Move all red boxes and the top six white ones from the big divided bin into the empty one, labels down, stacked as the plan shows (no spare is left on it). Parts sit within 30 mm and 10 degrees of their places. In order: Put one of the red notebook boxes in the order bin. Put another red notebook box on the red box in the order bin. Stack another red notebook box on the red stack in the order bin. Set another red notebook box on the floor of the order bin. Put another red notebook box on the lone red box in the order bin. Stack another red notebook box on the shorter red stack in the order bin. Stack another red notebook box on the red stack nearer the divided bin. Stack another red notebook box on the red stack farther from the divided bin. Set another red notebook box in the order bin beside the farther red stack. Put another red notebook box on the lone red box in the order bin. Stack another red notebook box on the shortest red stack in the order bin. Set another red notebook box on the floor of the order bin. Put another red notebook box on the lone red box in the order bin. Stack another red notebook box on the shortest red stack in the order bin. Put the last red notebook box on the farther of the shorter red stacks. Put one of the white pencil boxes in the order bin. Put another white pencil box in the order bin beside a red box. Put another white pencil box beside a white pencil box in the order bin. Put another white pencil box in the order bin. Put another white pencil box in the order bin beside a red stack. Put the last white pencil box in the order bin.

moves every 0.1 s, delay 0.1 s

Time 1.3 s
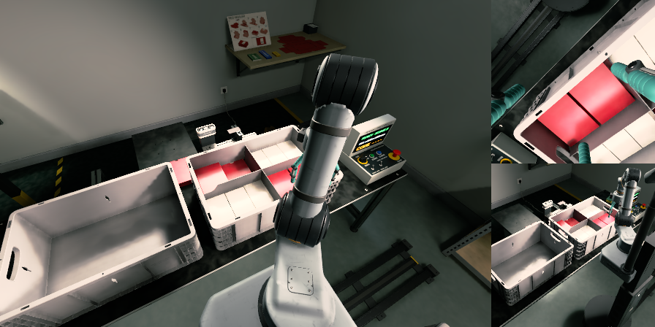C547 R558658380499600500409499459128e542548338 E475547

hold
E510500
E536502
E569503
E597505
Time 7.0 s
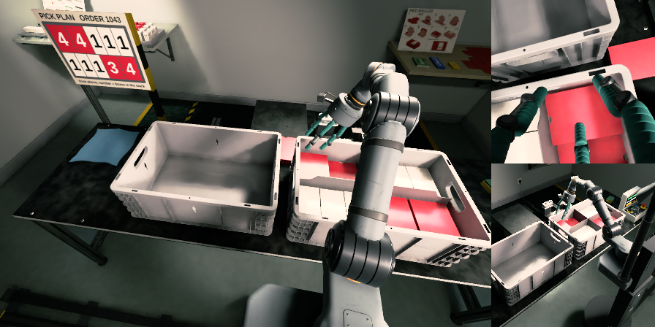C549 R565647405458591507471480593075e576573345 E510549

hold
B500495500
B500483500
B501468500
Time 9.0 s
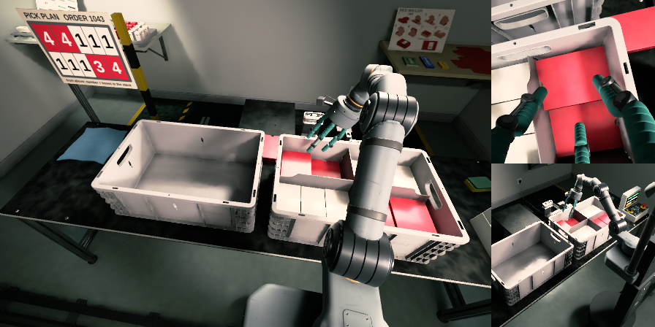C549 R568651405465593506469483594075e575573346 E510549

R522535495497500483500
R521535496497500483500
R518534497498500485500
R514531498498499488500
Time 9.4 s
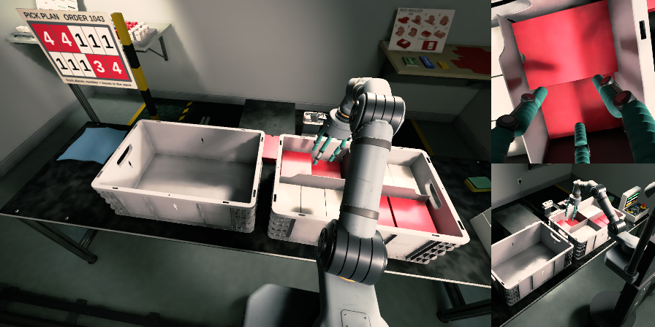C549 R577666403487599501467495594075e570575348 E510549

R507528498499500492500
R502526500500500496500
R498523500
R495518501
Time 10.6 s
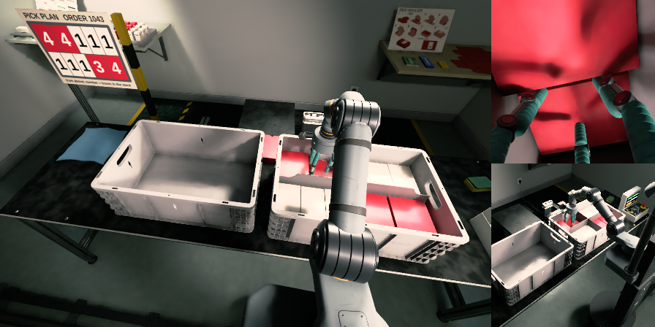C549 R576684403500600499466501594074e563582353 E510549

R495495501501500507500
R495489500502500514500
R495484500503499518500
R492482501503500518500
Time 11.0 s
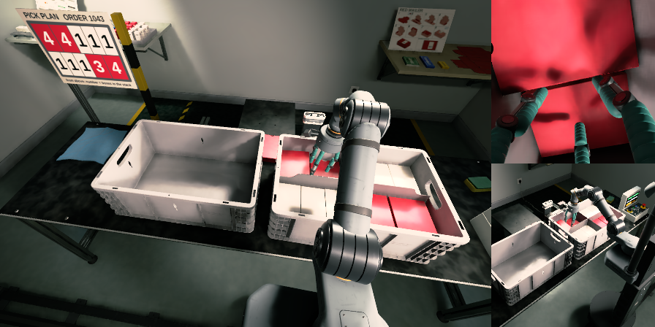C549 R576681403488599501467495594074e568581352 E510549

R490482501503500517500
R487482502503500517500
R484483502503500518500
R482483503503500518500
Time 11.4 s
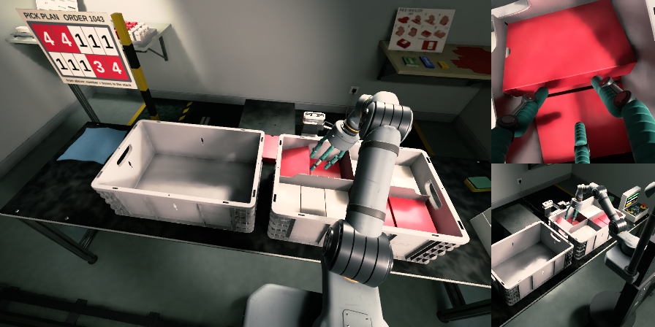C549 R574674403464593506469483594074e579581349 E510549

R480485503503500517500
R478487504503500517500
R476489504503499517497
R475491504503499517509
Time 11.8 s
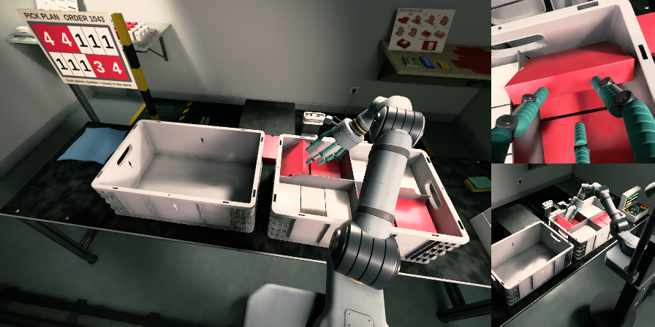C549 R567667405442581510475471592074e586584348 E510549

R473493504502500517500
R472494504502500517500
R482493503502499514500
R495492501501499509500
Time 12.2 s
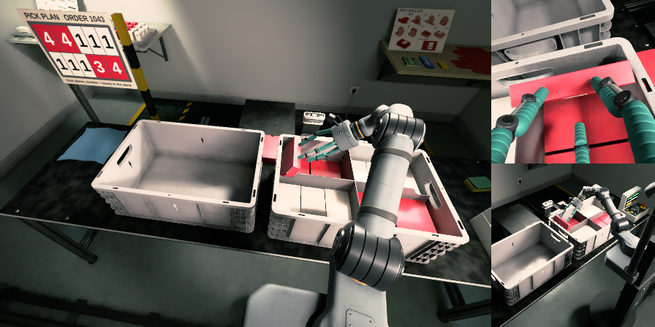C549 R558662406425564513483462591073e590589349 E510549

R501493500501500505500
hold
R500499500
hold
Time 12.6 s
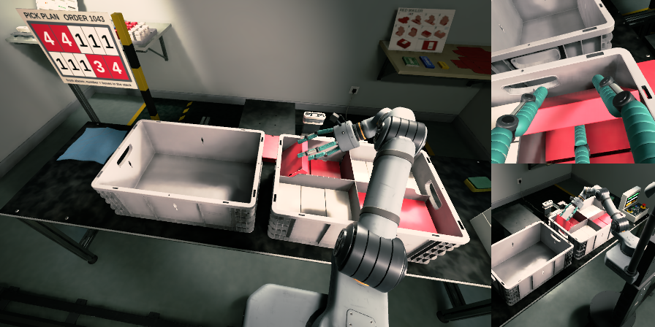C549 R558660406421559514485460590074e592592349 E510549

hold
R498503500499500496500
R495505501498500492500
R493506501498500490500
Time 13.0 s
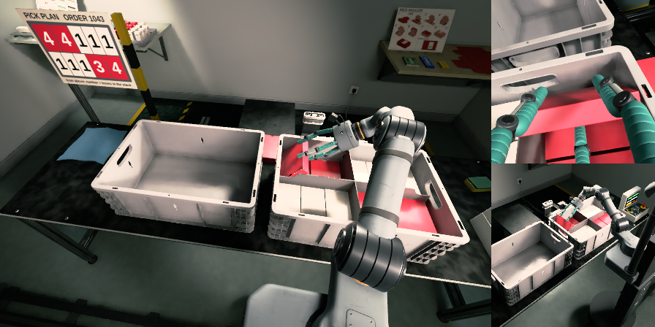C549 R558661406423562513484461591074e591591349 E510549

R494508501499500489500
R496508501499500490500
R497509501498500490500
R497510501498500490500
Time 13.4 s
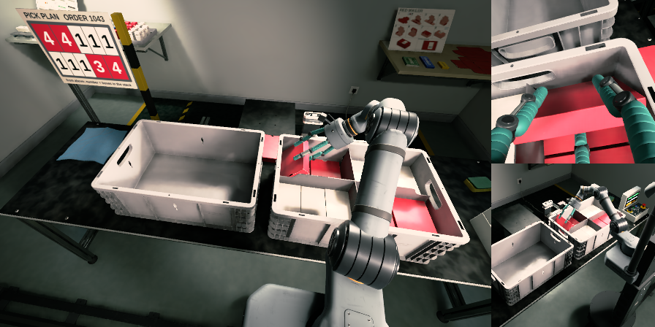C549 R556664407433574511479466592074e585585349 E510549

R496509501499500491500
R498506500499500494500
hold
hold
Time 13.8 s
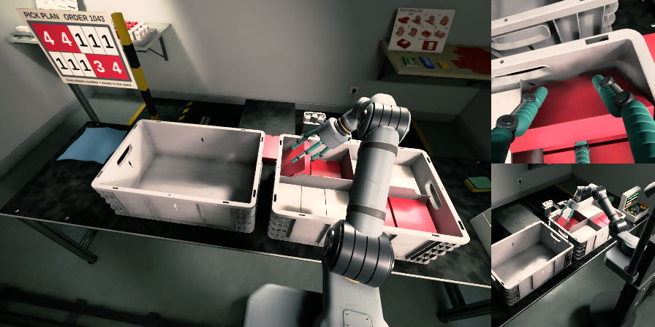C549 R555667407442581510475471593074e579583350 E510549

hold
R500500500500500500460
R500500500500500500460
R500500500500500500460
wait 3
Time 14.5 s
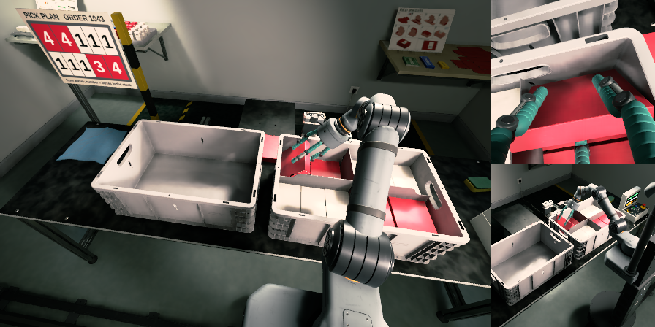C549 R555668407442581510475471593074e579583350 E510549

R500500500500500500460
R500500500500500500460
R500500500500500500460
R500500500500500500465
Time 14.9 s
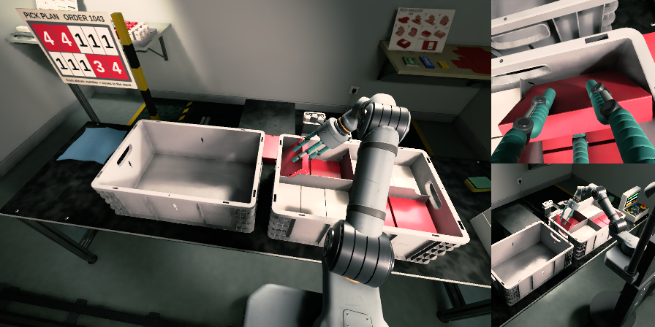C549 R555668407442581510475471593049e579583350 E510549

hold
hold
R500498500
R502490500
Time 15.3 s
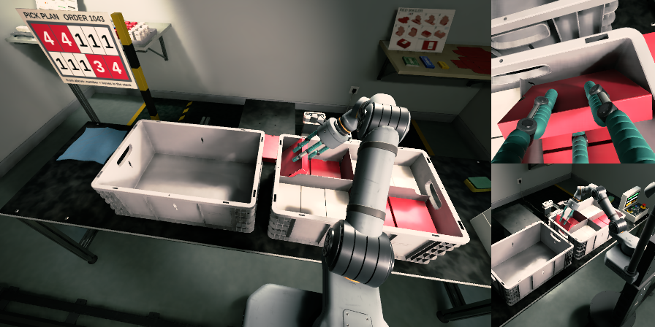C549 R555668407442581510475471592046e579583350 E510549

R504482499
R505477499
R505474499
R503468499
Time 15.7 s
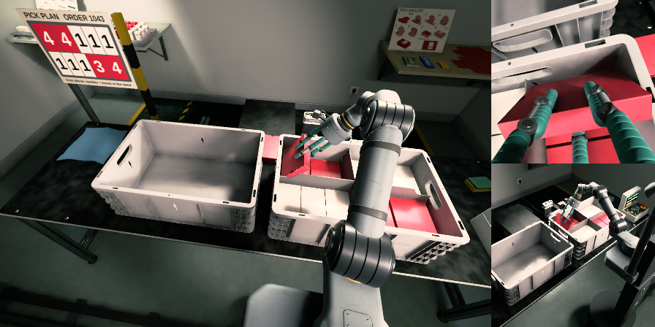C549 R556661406442581510475471592045e579580348 E510549

R503461500
R503455500
R500452500
R486457502
